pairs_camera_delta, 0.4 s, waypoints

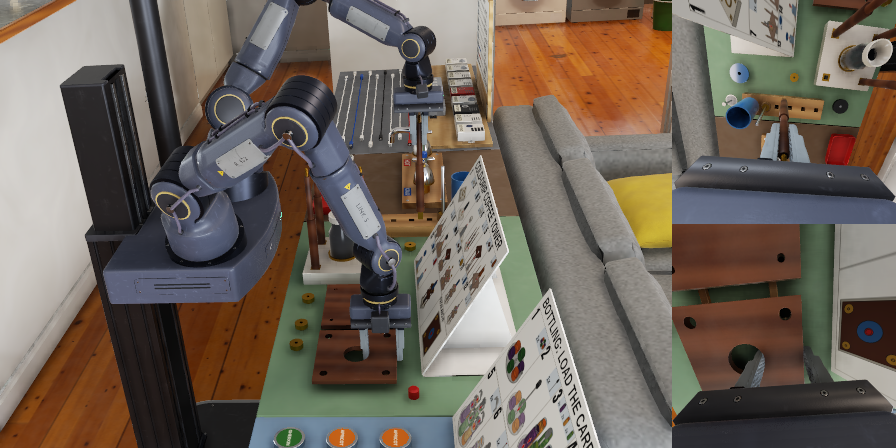R 90 246 1480, 7 88 46, 99 -3 -10, 53. L 194 -199 1808, 7 88 46, -99 2 10, 12. Base. Camera 933, -7 -88 -46

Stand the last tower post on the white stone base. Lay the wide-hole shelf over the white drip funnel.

R: position x=+0 y=+1 z=+0 grip=-10 | L: position x=-91 y=+34 z=-51 rotation rx=+0.1 ry=+1.1 rz=+0.5 grip=-12 | base forward=+0 left=+0 turn_left=+0.0
